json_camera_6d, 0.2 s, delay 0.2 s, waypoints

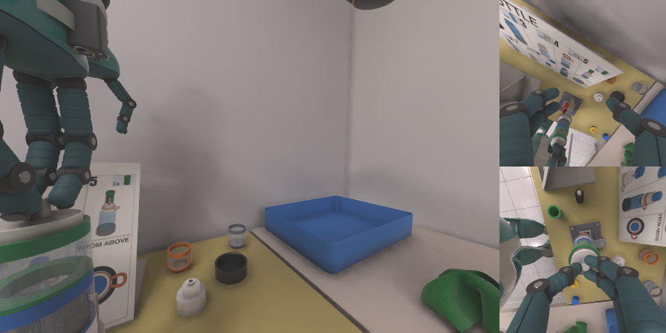R -153 17 117, 0 100 6, -37 -6 93, 2, tips 0 -9 146, 12 11 147, -12 9 147. L -287 -79 304, 0 100 7, 60 -6 79, 68, tips 0 43 145, 12 -42 146, -12 -42 147. Base. Camera 282, 0 -100 -7
{"right": {"position": [-0.153, 0.017, 0.117], "rotation": [-0.928, 0.027, -0.373, -0.374, -0.059, 0.926], "gripper": 0.002, "thumb": [0.000, -0.009, 0.146], "index": [0.012, 0.011, 0.147], "middle": [-0.012, 0.009, 0.147]}, "left": {"position": [-0.287, -0.079, 0.304], "rotation": [-0.796, -0.041, 0.604, 0.605, -0.059, 0.794], "gripper": 0.068, "thumb": [0.000, 0.043, 0.145], "index": [0.012, -0.042, 0.146], "middle": [-0.012, -0.042, 0.147]}, "base": [0.000, 0.000, 0.000]}

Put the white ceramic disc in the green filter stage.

{"right": {"position": [-0.153, 0.039, 0.119], "rotation": [-0.928, 0.023, -0.371, -0.372, -0.058, 0.926], "gripper": 0.000, "thumb": [0.000, -0.005, 0.144], "index": [0.012, 0.006, 0.145], "middle": [-0.012, 0.006, 0.146]}, "left": {"position": [-0.286, -0.080, 0.305], "rotation": [-0.796, -0.041, 0.604, 0.605, -0.059, 0.794], "gripper": 0.070, "thumb": [0.000, 0.044, 0.145], "index": [0.012, -0.043, 0.146], "middle": [-0.012, -0.043, 0.146]}, "base": [0.000, -0.001, 0.000]}
